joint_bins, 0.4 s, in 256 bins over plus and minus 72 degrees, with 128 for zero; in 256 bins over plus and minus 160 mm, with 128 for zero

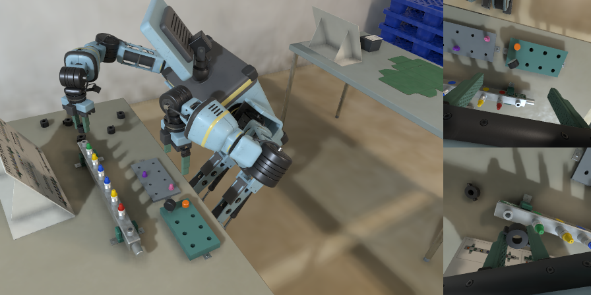R joints 142 28 -99 86 -73 92 -155, 560 -140 162, -1 0 -100, -53 85 1, 33. L joints 159 62 -92 120 120 -107 62, 382 291 257, 0 1 -100, 0 100 1, 110. Torso joints 322. Base. Camera 783 1100 994, -46 -65 -60, -85 52 8

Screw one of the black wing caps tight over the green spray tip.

126 113 133 117 128 131 110 61 128 128 128 128 128 128 128 255 128 128 128 128
